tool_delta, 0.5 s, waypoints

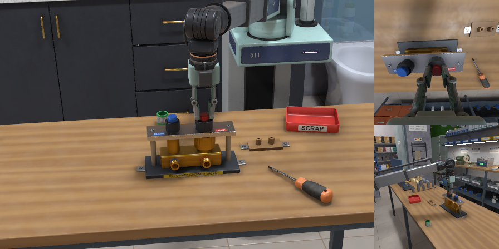R 27 643 1306, 0 100 0, 100 0 8, 23. Base. Camera 798, -1 46 89, 100 2 0

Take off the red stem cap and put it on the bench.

R511500462500500500490 B500500500
